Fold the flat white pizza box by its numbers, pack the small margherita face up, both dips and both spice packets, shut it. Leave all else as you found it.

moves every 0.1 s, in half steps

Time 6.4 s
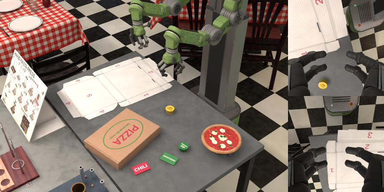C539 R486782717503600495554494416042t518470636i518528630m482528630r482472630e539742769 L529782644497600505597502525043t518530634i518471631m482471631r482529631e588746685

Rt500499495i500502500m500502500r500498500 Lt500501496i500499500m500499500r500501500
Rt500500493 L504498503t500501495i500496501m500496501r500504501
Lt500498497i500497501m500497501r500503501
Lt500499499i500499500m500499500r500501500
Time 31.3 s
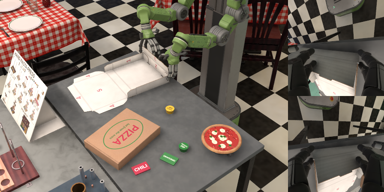C539 R502790709512590459554459426111t519436647i518564646m482563646r482430645e551757781 L524790670470591531537540416112t518564647i518436646m482437647r482570645e602754695

R496506483499538504500r500516504 L483504506497460504500r500485504
R504510488497528518500r500516504 L491510509486472512500r500484504
R509512491496522526500r500518504 L494514511479478517500r500483504
R509514493500518528500r500519504 L496516512476480515500r500483504
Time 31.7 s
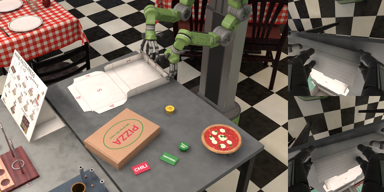C539 R501791707490590458543466416111t519436647i518564646m482564646r482430645e557760785 L522792670458590513550535421112t518564647i518436646m482435646r482569645e608758701

R507518493510510526500r500521505 L497518510471488502500r500482504
R505520493524502518500r500522505 L495520507470496486500m500501501r500481504
R501516494539498498500m500499501r500522505 L493518503481500465500r500480504
R497512495545496480500m500498501r500523504 L494514499493502450500m500504501
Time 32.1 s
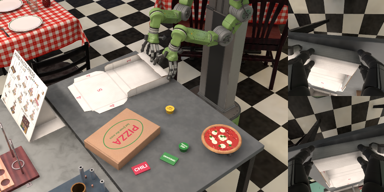C539 R501794707481594472543483412111t519436647i518564646m482567645r482432646e556759783 L522794670466594498555518419112t518564647i518436646m482432646r482567646e608759703

R495512495546498474500m500496502 L494514497496502447500m500505502r500480503
R494512497544498478500m500494502r500522503 L494514497495502451500m500507502
R495504507527496482500m500491503 L501516494497504463500m500509503
R493490519512494486500m500489503 L508518489499506478500m500510503r500482502
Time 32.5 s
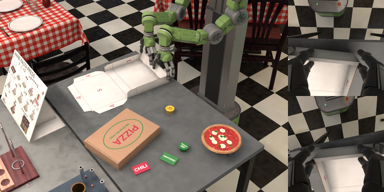C539 R499795708498600497542498409111t519436647i518564646m482568646r482441648e546752769 L521796668498600498557499418113t518564647i518435646m482431645r482562647e593752698

R495460520505492493500m500489503 L514522488m500511503r500484502
R498438512504494499500m500491502r500511500 L514524490501504494500m500512503
R500450502m500500501r500505500 L511520494m500513503r500489502
R500480500m500504499r500491499 L509516495i500505502m500514503r500492502
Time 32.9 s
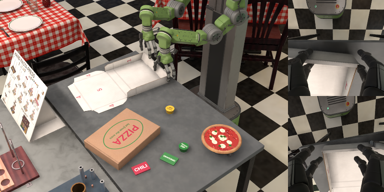C539 R499786710500600499545499411111t519436647i518564646m482560648r482453649e544746768 L523798667500600499556499417115t518564647i518433645m482432646r482556648e592752696

Rr500484498 Li500506502m500514503r500494501
Rr500485498 Lm500514503r500496501
Rr500490498e502490502 Li500507502m500513503r500498501e507470505
Lr500500501
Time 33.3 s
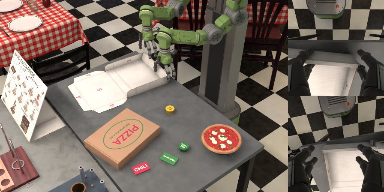C539 R499786710500600500545500411111t519437647i518564646m482564647r482438647e544745768 L523799667500600499556499417113t518564647i518435646m482437647r482557648e592752697

Li500507502m500512502r500501500
hold
Lm500509501r500501499
Rt500503500i500498500m500499500r500501500 Lr500501500
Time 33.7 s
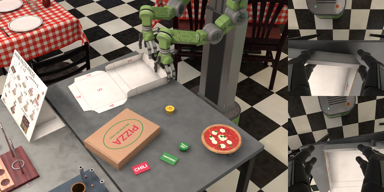C539 R499786710500600500545500411111t519437647i518564646m482564647r482436647e545744769 L523799667500600499556499417110t518564647i518438647m482440647r482560647e592751697

R502500498500488500500t500507500i500494500m500495500r500504500 Li500503501m500506501r500501500
R503500496500470500500t500506500 Li500502501r500501500
R503500494500450500500i500494500m500496500r500504500 Lm500504501r500502500
R503498492500438500500i500494500m500495500r500505500 Li500501501m500503501
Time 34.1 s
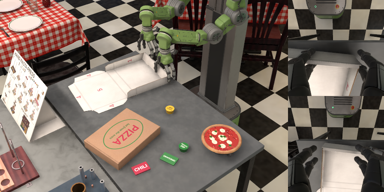C539 R499786709500600500566500425099t519443647i518558646m482559647r482441647e545743768 L523799667500600499556499417110t518564647i518438647m482440647r482562647e592751697

R503498492500430500500i500494500m500495500 Li500501500r500502499
R505500491500428500500t500501500i500494500m500495500r500505500 Li500501500m500502501
R505500491500428502500t500502500i500494500m500495500r500505500 Li500501500m500501501
R503500492500430502500t500503500i500494500m500495500r500505500 Lm500501500
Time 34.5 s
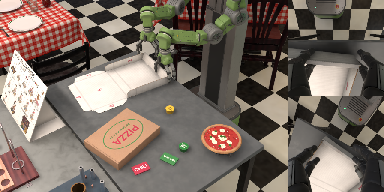C539 R500786707500600500595500468090t519444647i518551646m482553647r482446647e545741767 L523799667500600499556499417110t518564647i518437647m482439648r482563647e592751697

R503500492500430500500t500504500i500494500m500495500r500505500 Li500501500
R503502492500430500500t500504500i500494500m500495500r500505500 Li500501500m500500499
R505504491500428500500t500504500i500494498m500495500r500505500 Li500500499
R505506493500428500500t500504500i500494496m500495500r500505500 Lm500499500
